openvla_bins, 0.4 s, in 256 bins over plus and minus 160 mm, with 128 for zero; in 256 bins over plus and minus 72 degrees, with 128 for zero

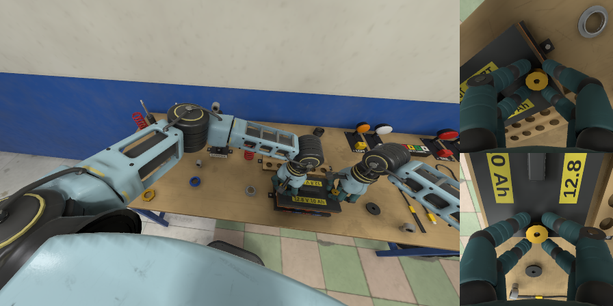R 386 143 559, 0 58 81, 11 -81 58, 12, tips 19 -14 131, 19 14 131, -19 14 131, -19 -14 131. L 201 125 574, 0 58 82, -75 -54 38, 12, tips 19 14 131, 19 -14 131, -19 -14 131, -19 14 131. Base. Camera 1446, 0 -58 -81

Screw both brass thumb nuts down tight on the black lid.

128 128 128 128 120 117 27 128 128 128 128 128 128 128 128 128 128 128 128 127 128 128 128 120 117 28 128 128 128 128 128 128 128 128 128 128 128 128 128 128 128
